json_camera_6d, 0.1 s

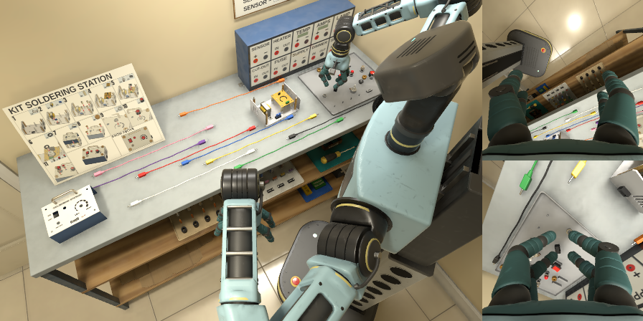R 348 -302 1202, 5 54 84, -92 -31 26, 17, tips 19 -17 131, 19 16 131, -19 16 131, -19 -16 131. L 9 168 781, 5 54 84, -99 -9 11, 112, tips 19 66 131, 19 -66 131, -19 -66 131, -19 66 131. Base. Camera 963, -5 -54 -84
{"right": {"position": [0.348, -0.302, 1.202], "rotation": [-0.395, 0.785, -0.477, -0.917, -0.306, 0.255], "gripper": 0.017, "thumb": [0.019, -0.017, 0.131], "index": [0.019, 0.016, 0.131], "middle": [-0.019, 0.016, 0.131], "ring": [-0.019, -0.016, 0.131]}, "left": {"position": [0.009, 0.168, 0.781], "rotation": [-0.135, 0.835, -0.534, -0.990, -0.087, 0.113], "gripper": 0.112, "thumb": [0.019, 0.066, 0.131], "index": [0.019, -0.066, 0.131], "middle": [-0.019, -0.066, 0.131], "ring": [-0.019, 0.066, 0.131]}, "base": [0.000, 0.000, 0.000]}

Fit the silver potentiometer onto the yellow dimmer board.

{"right": {"position": [0.394, -0.313, 1.205], "rotation": [-0.840, 0.481, -0.252, -0.540, -0.690, 0.482], "gripper": 0.018, "thumb": [0.019, -0.017, 0.131], "index": [0.019, 0.017, 0.131], "middle": [-0.019, 0.017, 0.131], "ring": [-0.019, -0.017, 0.131]}, "left": {"position": [0.009, 0.168, 0.781], "rotation": [-0.135, 0.835, -0.534, -0.990, -0.088, 0.113], "gripper": 0.112, "thumb": [0.019, 0.066, 0.131], "index": [0.019, -0.066, 0.131], "middle": [-0.019, -0.066, 0.131], "ring": [-0.019, 0.066, 0.131]}, "base": [0.000, 0.000, 0.000]}
